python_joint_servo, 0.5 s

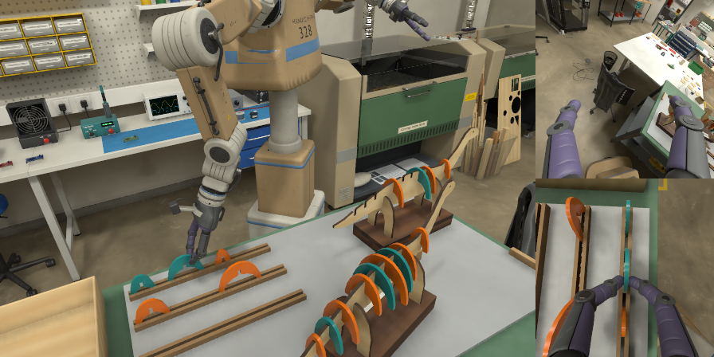R joints 48 89 -128 106 -31 -33 -33, -36 -595 69, -30 -31 -90, -71 70 0, 3, tips 0 -8 147, 0 11 148. L joints 39 77 -19 142 -59 -21 -124, 425 292 438, 78 -35 -52, -12 -90 43, 126, tips 0 75 146, 0 -74 147. Torso joints 738. Base. Camera 381 -1117 619, -33 81 -49, 94 35 -6
right.servo_j([0.830, 1.550, -2.242, 1.855, -0.548, -0.568, -0.570])
right.gripper.move(0.003)
right.move_thumb(0.000, -0.008, 0.147)
right.move_index(0.000, 0.011, 0.148)
left.servo_j([0.673, 1.350, -0.332, 2.474, -1.037, -0.370, -2.164])
left.gripper.move(0.126)
left.move_thumb(0.000, 0.075, 0.146)
left.move_index(0.000, -0.074, 0.147)
torso.move(0.738)
base.move(0.000, 0.000, 0.000)

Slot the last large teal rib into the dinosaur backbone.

right.servo_j([0.861, 1.626, -2.200, 1.920, -0.621, -0.584, -0.589])
right.gripper.move(0.000)
right.move_thumb(0.000, 0.016, 0.131)
right.move_index(0.000, -0.025, 0.124)
left.servo_j([0.672, 1.351, -0.331, 2.475, -1.036, -0.370, -2.164])
